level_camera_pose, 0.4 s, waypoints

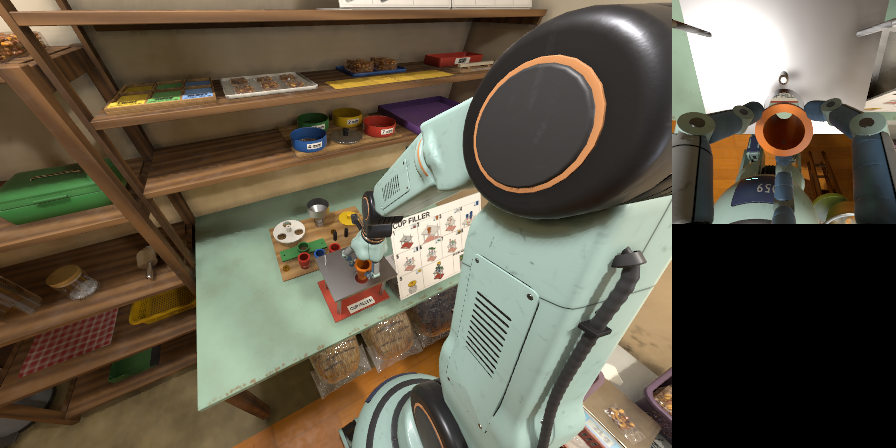R 81 553 398, -7 99 13, 99 8 -9, 44, tips 0 -30 146, 27 14 146, -26 15 146. Base. Head -24 44. Camera 1576, 0 70 72, 100 0 0
R520638350493599513599508491044t500500500i500500500m500500500 B500500500 E500500

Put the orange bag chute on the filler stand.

R520639350492599514599509491029t500513495i485491494m513490494 E501500
